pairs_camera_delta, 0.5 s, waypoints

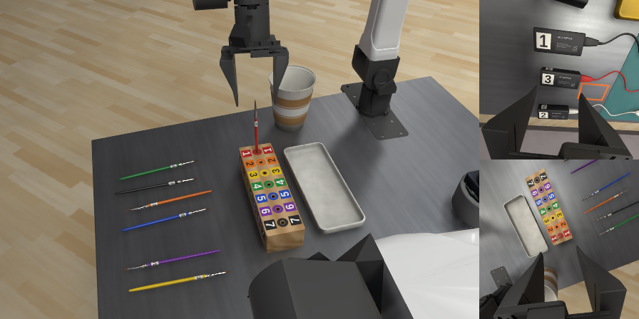R 27 -102 707, 6 91 41, -100 5 4, 60. L 79 260 365, -1 74 67, 17 66 -73, 75. Camera 1360, -2 -72 -69

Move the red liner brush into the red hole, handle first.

R: position x=-4 y=-47 z=-4 rotation rx=-0.2 ry=+2.1 rz=+3.2 | L: position x=+0 y=+0 z=+0
